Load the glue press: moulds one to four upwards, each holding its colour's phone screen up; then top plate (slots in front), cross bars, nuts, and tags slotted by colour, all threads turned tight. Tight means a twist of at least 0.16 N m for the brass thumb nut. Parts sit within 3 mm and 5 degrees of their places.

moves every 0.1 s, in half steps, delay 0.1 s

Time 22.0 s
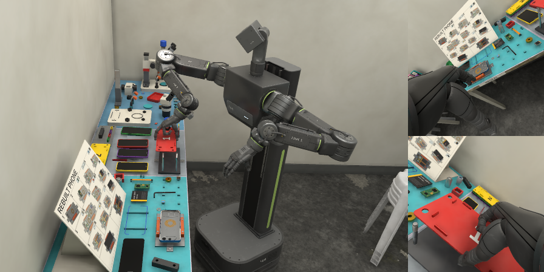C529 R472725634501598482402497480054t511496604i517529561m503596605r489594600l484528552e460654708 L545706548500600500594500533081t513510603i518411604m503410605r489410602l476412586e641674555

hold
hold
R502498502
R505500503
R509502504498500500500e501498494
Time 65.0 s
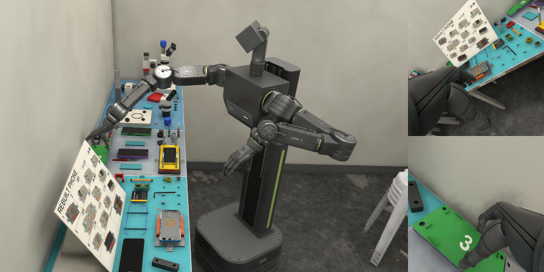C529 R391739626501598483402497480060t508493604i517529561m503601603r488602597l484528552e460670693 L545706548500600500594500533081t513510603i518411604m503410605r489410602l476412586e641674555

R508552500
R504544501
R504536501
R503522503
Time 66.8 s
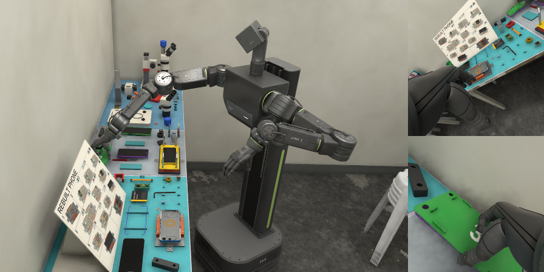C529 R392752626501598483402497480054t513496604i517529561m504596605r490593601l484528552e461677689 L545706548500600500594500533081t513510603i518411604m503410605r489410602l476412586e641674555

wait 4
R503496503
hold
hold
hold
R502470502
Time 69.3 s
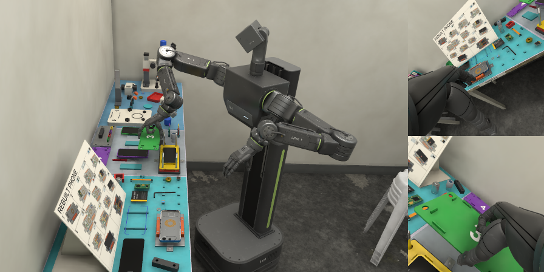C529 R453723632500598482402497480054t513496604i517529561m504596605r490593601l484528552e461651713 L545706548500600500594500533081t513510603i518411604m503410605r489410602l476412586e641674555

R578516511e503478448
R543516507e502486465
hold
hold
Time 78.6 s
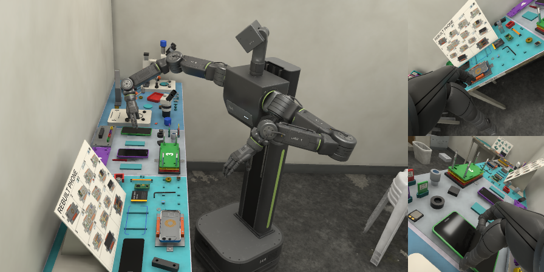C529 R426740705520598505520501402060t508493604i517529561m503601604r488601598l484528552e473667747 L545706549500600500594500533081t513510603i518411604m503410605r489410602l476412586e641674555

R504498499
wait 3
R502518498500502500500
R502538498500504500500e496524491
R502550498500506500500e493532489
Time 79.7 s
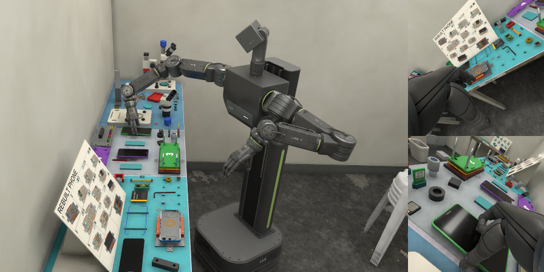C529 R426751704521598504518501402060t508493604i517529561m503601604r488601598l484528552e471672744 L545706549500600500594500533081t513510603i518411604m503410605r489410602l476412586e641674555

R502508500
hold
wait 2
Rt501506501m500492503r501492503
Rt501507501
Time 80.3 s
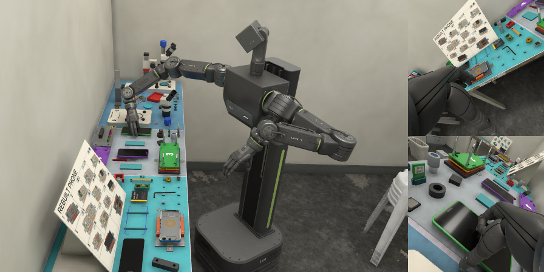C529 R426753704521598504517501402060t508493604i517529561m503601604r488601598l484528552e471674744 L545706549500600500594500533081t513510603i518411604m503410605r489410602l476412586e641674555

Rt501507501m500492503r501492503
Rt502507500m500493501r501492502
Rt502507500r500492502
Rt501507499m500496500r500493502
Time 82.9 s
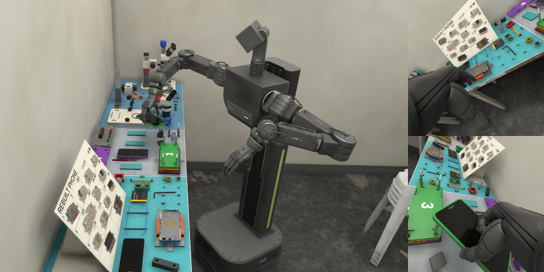C529 R452717669518598491442503419043t513505604i517529561m503591607r489587603l484528552e486667762 L545706549500600500594500533081t513510603i518411604m503410605r489410602l476412586e641674555

R592496383496576501500
R587498386497576503500
R585510388496574501500e397466300
R579532396496568501500e419456270
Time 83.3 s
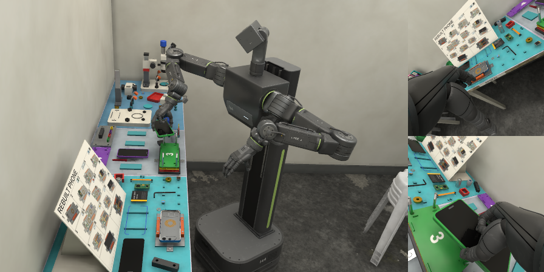C529 R468718647511598484412502453043t513505604i517529561m503591607r489587603l484528552e471661744 L545706548500600500594500533081t513510603i518411604m503410605r489410602l476412586e641674555

R557570428496548501500e455466299
R532600462498526502500e481486351
R514602491e492516418
R505582503e496532456
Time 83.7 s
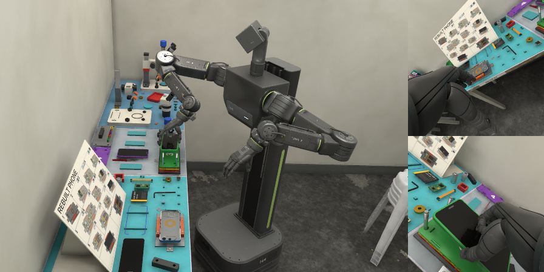C529 R477731635505598480402501478043t513505604i517529561m503591607r489587603l484528552e460656709 L545706548500600500594500533081t513510603i518411604m503410605r489410602l476412586e641673555

R499548506e498528484
Re499512496
R500504502
hold
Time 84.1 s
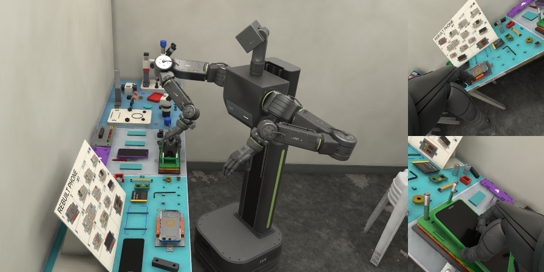C529 R477739635506598480402501478043t513505604i517529561m503591607r489587603l484528552e459660703 L545706548500600500594500533081t513510603i518411604m503410605r489410602l476412586e641673555

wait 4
R499498504
hold
hold
R500496502
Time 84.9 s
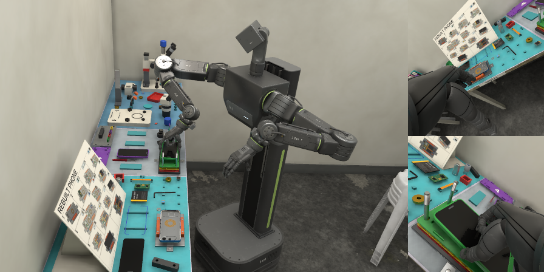C529 R477740635506598480402501478043t513505604i517529561m503591607r489587603l484528552e459661703 L545706548500600500594500533081t513510603i518411604m503410605r489410602l476412586e641673555

hold
hold
R501504504502496502500
R501510504505492505500
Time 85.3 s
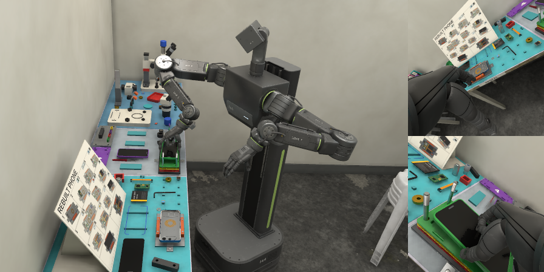C529 R477739635506598480402501478043t513505604i517529561m503591607r489587603l484528552e459660703 L545706548500600500594500533081t513510603i518411604m503410605r489410602l476412586e641673555

R503516503505490505500
R503514503505492505500
R503514503
R500512502
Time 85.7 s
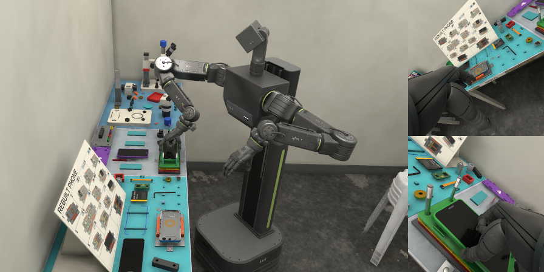C529 R477742636504598483404500473043t513505604i517529561m503591607r489587603l484528552e459661702 L545706548500600500594500533081t513510603i518411604m503410605r489410602l476412586e641673555

hold
R500502502
hold
hold
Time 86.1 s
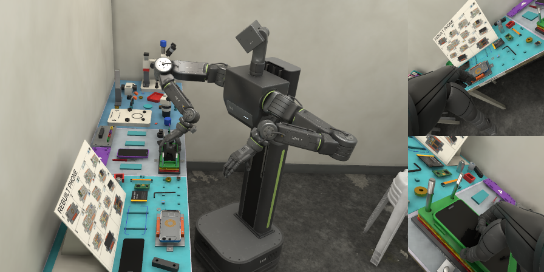C529 R477744636504599484404499473043t513505604i517529561m503591607r489587603l484528552e459663701 L545706548500600500594500533081t513510603i518411604m503410605r489410602l476412586e641673555

Rt496492500m500508498r499508498
Rt496497501
Rt496499501m500508498r498508497
Rt498496500m500507498r499508497
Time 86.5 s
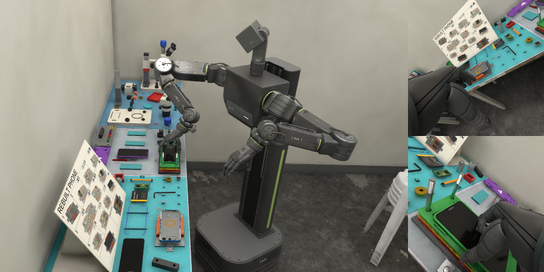C529 R477744636504599484404499473050t510501605i517529561m503597605r488594601l484528552e459663701 L545706548500600500594500533081t513510603i518411604m503410605r489410602l476412586e641673555

Rt498494499m500504498r500507497
R500500502t499493499m501501499
Rt499494499
hold
Rt500499500
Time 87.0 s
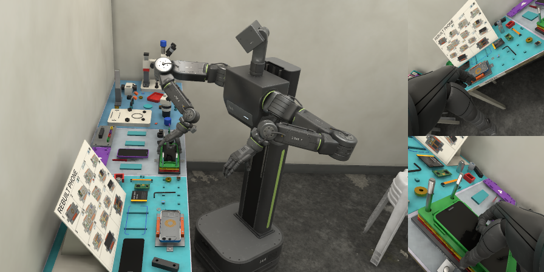C529 R477744636504599484404499473060t507493604i517529561m504601603r488602598l484528552e459663701 L545706548500600500594500533081t513510603i518411604m503410605r489410602l476412586e641673555

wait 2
R497470503e502476508
R484448502e503458522
R439450495500502500500e504456538
R395472489500502500500e504468546
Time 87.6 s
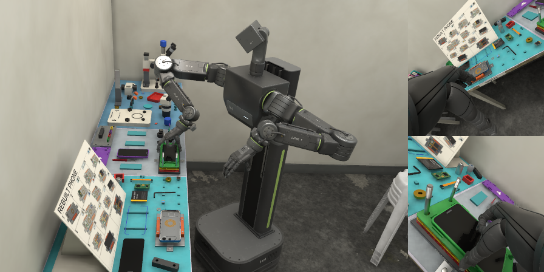C529 R476740636504599484404499473060t507493604i517529561m504601603r488602598l484528552e459659703 L545706548500600500594500533081t513510603i518411604m503410605r489410602l476412586e641673555

R361490484498504500500e503496549
R349496485498504500500e501530551
R347498485498504502500
R345500488498504502500
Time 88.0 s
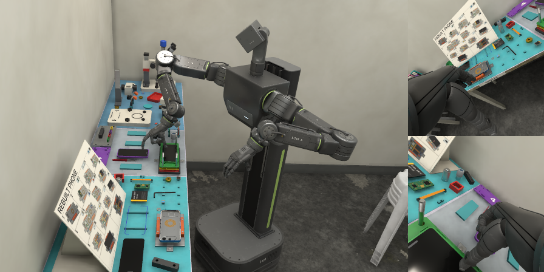C529 R458736633504599484403499474060t507493604i517529561m504601603r488602598l484528552e460657711 L545706548500600500594500533081t513510603i518411604m503410605r489410602l476412586e641673555

R347498485498504502500
R347498485498504502500e497502468
R347498483498504502500
R347498483498504502500
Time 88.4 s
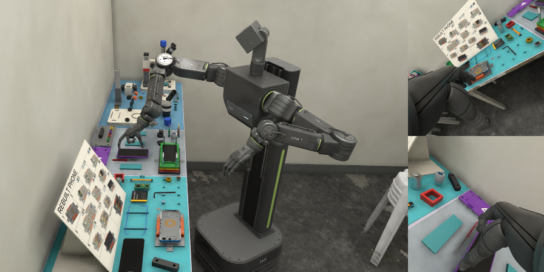C529 R427736630504599483403500477060t507493604i517529561m504601603r488602598l484528552e460660711 L545706548500600500594500533081t513510603i518411604m503410605r489410602l476412586e641674555

R349500483498504502500
R357502485499504504500
R391520490
R431536493
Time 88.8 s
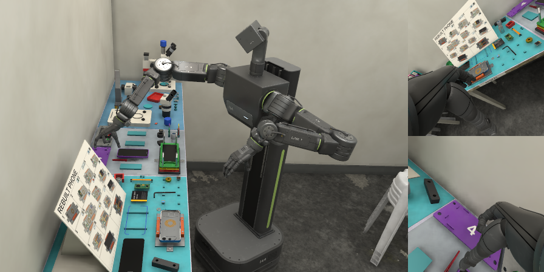C529 R400736627503599483402500479060t507493604i517529561m504601603r488602598l484528552e459664700 L545706548500600500594500533081t513510603i518411604m503410605r489410602l476412586e641674555

R469534497498502502500
hold
hold
hold
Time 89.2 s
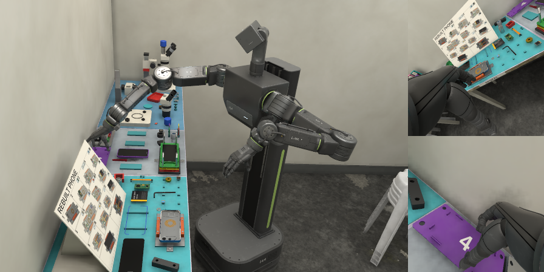C529 R391741627502598483402499480060t507493604i517529561m504601603r488602598l484528552e460671692 L545706548500600500594500533081t513510603i518411604m503410605r489410602l476412586e641674555

hold
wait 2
R502500502
hold
R502500502
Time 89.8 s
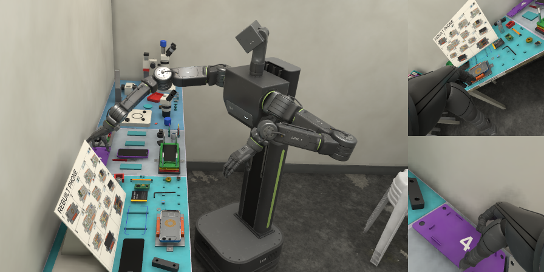C529 R391742626502598482402498480060t507493604i517529561m504601603r488602598l484528552e460671692 L545706548500600500594500533081t513510603i518411604m503410605r489410602l476412586e641674555

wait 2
R504518501e504506489
R508536500
R511550502
R509548502500500502500
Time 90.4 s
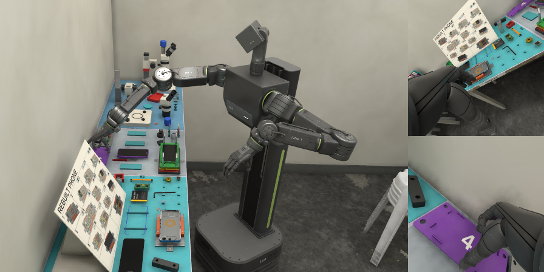C529 R391743626502598482402498480060t507493604i517529561m504601603r488602598l484528552e460672691 L545706548500600500594500533081t513510603i518411604m503410605r489410602l476412586e641673555

R505542503
R502532502
R502520502
hold
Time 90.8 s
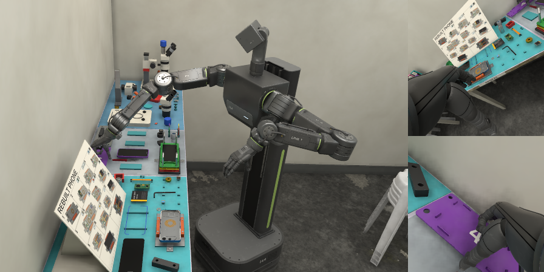C529 R392753626501599483402497480060t507493604i517529561m504601603r488602598l484528552e461677689 L545706548500600500594500533081t513510603i518411604m503410605r489410602l476412586e641673555

hold
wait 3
R501498504
hold
hold
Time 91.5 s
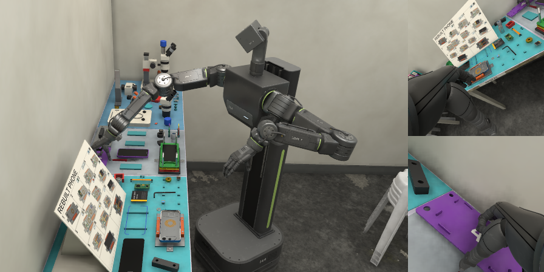C529 R392754626501599483402497480060t507493604i517529561m504601603r488602598l484528552e461678688 L545706548500600500594500533081t513510603i518411604m503410605r489410602l476412586e641673555

hold
Rt501503500m500494501r501494502
Rm500492502r501492503
Rt501504500m499492502r501492503
Rt501507500m499492502r501492503
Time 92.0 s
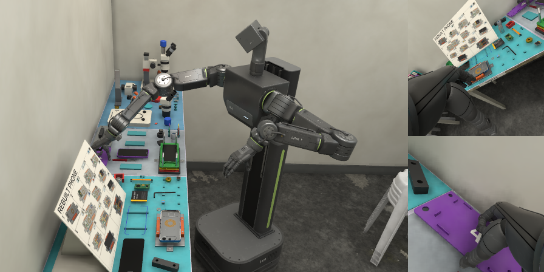C529 R392754626501599483402497480056t508495604i517529561m504597604r489596600l484528552e461678688 L545706548500600500594500533081t513510603i518411604m503410605r489410602l476412586e641673555

Rt502510501m499492502r501492502
Rt502513501m499492502r502492502
Rt502515501m500492502
Rt501518501
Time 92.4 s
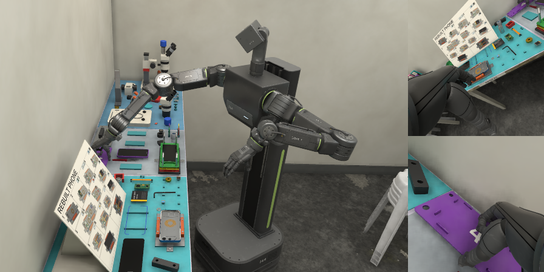C529 R392754626501599483402497480054t511496604i517529561m502596604r489593601l484528552e461678689 L545706548500600500594500533081t513510603i518411604m503410605r489410602l476412586e641673555

Rt500520501
hold
hold
R502470502
R505440503
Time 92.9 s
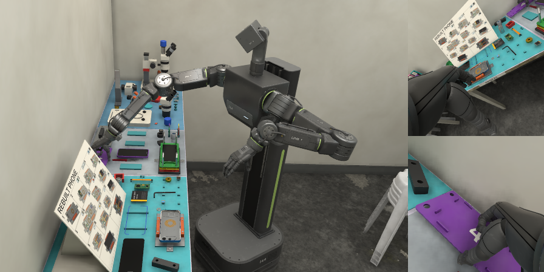C529 R392754626501599483402497480053t513497604i517529561m502597604r489594600l484528552e461678689 L545706548500600500594500533081t513510603i518411604m503410605r489410602l476412586e641673555

R511400504e488430536
R526376506e488412548 Le500500498
R553372508e493406561
R581384512e499412570
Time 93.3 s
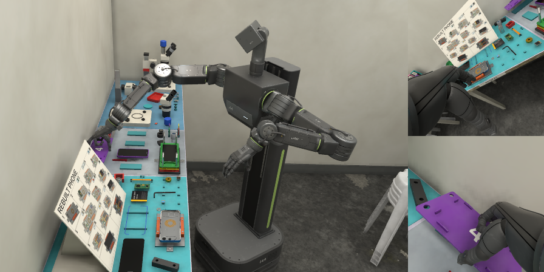C529 R395737626500598483402497480053t513497604i517529561m502597604r489594600l484528552e460668694 L545706548500600500594500533081t513510603i518411604m503410605r489410602l476412586e641674555

R610416514e503432569
R629444516e507450566
R641470517e508466556
R646486518e508478543
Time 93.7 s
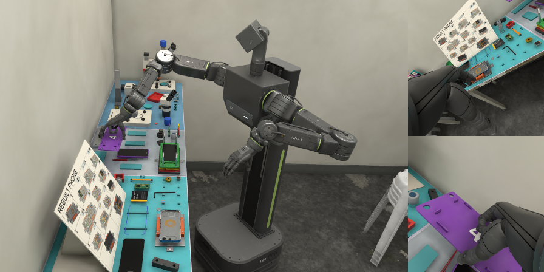C529 R414723628500598483402496480053t513498604i517529561m502597604r489594600l484528552e460655707 L545706548500600500594500533081t513510603i518411604m503410605r489410602l476412586e641673555

R648496518e506488534
R650500517e504490518
R650500517e502492508
R648500518e501494494
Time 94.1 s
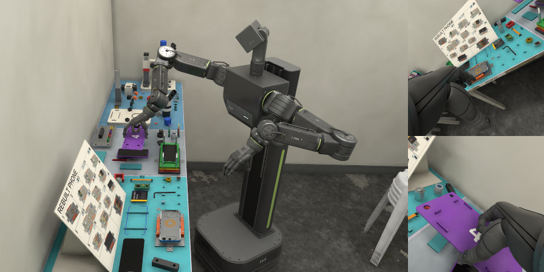C529 R436722631500598482402496480053t513498604i517529561m502597604r489594600l484528552e461651714 L545706548500600500594500533081t513510603i518411604m503410605r489410602l476412586e641673555

R646498518e499496480
R639500518e500486463
R612508514e500480453
R580516511e500488453
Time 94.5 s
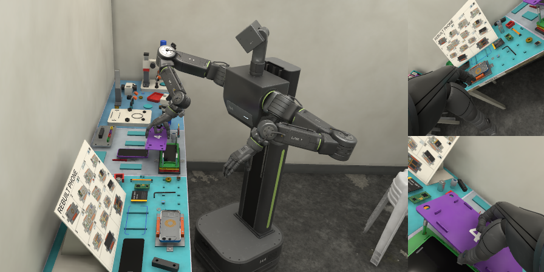C529 R465722634500598482402496480053t513498604i517529561m502597604r489594600l484528552e461650712 L545706548500600500594500533081t513510603i518411604m503410605r489410602l476412586e641674555

R544516506e498496472
Re498502490
R505502503
hold
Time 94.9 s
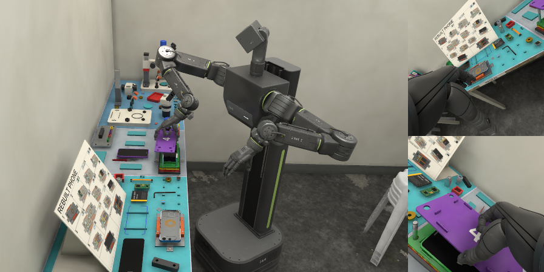C529 R472725634501598483402497480053t513498604i517529561m502597604r489594600l484528552e461649706 L545706548500600500594500533081t513510603i518411604m503410605r489410602l476412586e641674555

hold
hold
R505500505498498500500
R510502506498496500500
R514502507496496501500
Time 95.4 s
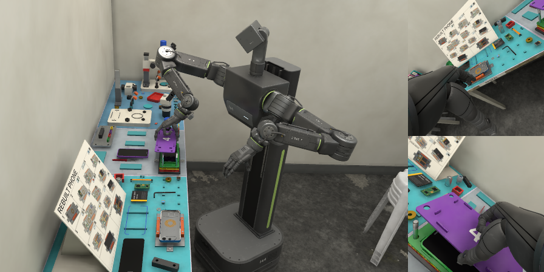C529 R473725634501598482402497479053t513498604i517529561m502597604r489594600l484528552e461649706 L545706548500600500594500533081t513510603i518411604m503410605r489410602l476412586e641674555

R514502507496496501500
R514502507496496501500
R514502507498496500500
R514504507498494500500
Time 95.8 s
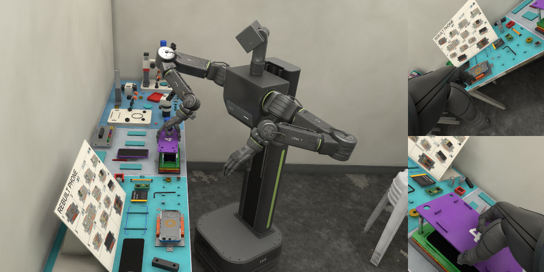C529 R475726635501598480403496477053t513498604i517529561m502597604r489594600l484528552e461650706 L545706548500600500594500533081t513510603i518411604m503410605r489410602l476412586e641674555

R510506506498496500500
R507508505e499502496
R505510503498498500500
R505510503
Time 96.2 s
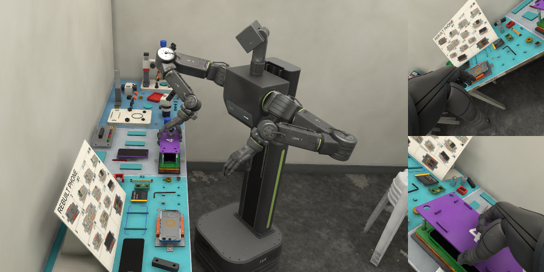C529 R477727636501598479403496475053t513498604i517529561m502597604r489594600l484528552e461652707 L545706548500600500594500533081t513510603i518411604m503410605r489410602l476412586e641674555

R503512503
R503512503
R501512504
R500512502
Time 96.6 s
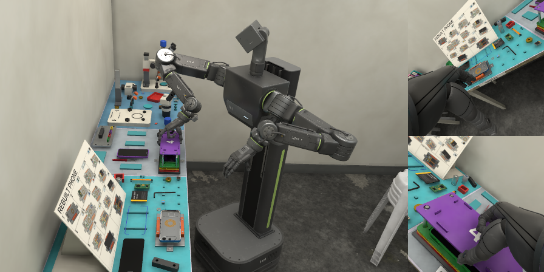C529 R477729636501598479404496474053t513498604i517529561m502597604r489594600l484528552e460653706 L545706548500600500594500533081t513510603i518411604m503410605r489410602l476412586e641673555

R500512502
R502512502
R502510502
R500504502
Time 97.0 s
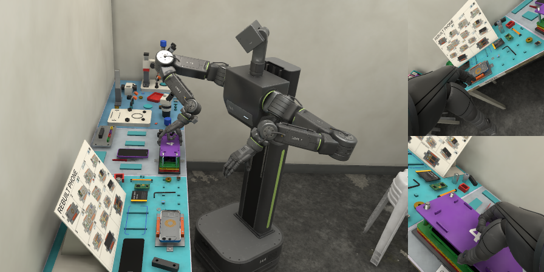C529 R477732636501598479404496474053t513498604i517529561m502597604r489594600l484528552e460655705 L545706548500600500594500533081t513510603i518411604m503410605r489410602l476412586e641673555

hold
hold
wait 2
R500502502
R500508502
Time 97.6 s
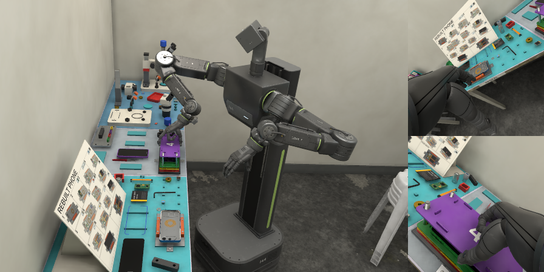C529 R477733636501598479404496474053t513498604i517529561m502597604r489594600l484528552e460655705 L545706548500600500594500533081t513510603i518411604m503410605r489410602l476412586e641673555

R500512502
R500512502498502500500
R500510502
hold
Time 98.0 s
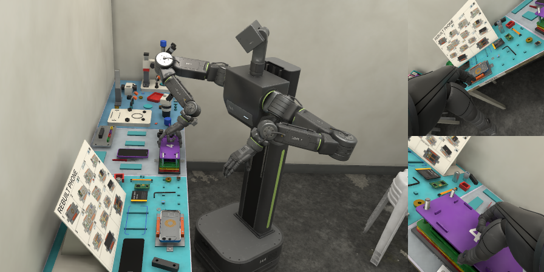C529 R477735636501598479403495474053t513498604i517529561m502597604r489594600l484528552e460657705 L545706548500600500594500533081t513510603i518411604m503410605r489410602l476412586e641673555

R501500504500500500500
hold
hold
hold
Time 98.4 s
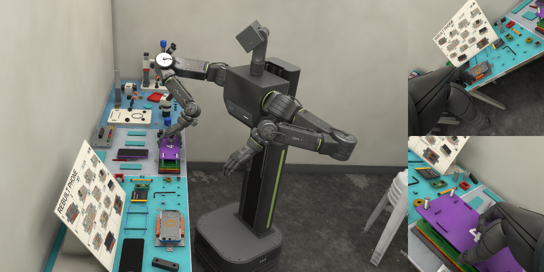C529 R477735636501598478403496475053t513498604i517529561m502597604r489594600l484528552e459658705 L545706548500600500594500533081t513510603i518411604m503410605r489410602l476412586e641673555

R500520502e499506488
R500540502
R502546502
R502534502
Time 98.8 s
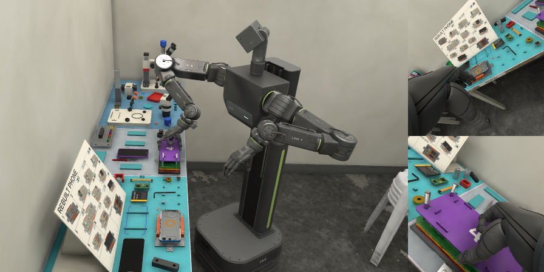C529 R477740636501598479403496475053t513498604i517529561m502597604r489594600l484528552e459659703 L545706548500600500594500533081t513510603i518411604m503410605r489410602l476412586e641674555

R500518502
R500506502
hold
hold
